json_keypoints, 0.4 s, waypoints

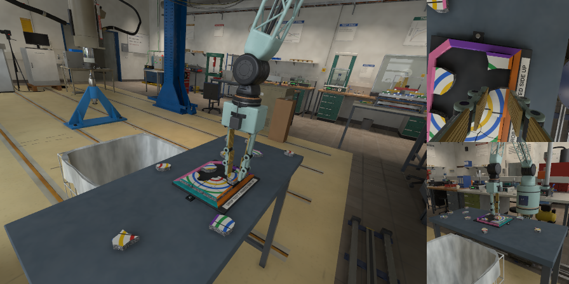R 710 17 911, 0 0 -100, -100 -3 0, 40. Camera 423 563 1258, 54 -75 -37, -78 -62 9
{"arm": {"points": [709.6, 16.8, 1031.0, 739.7, 18.0, 911.0, 679.6, 16.0, 910.9]}}

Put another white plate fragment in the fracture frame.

{"arm": {"points": [710.1, 19.3, 1019.7, 735.7, 20.4, 899.8, 685.0, 18.8, 899.6]}}
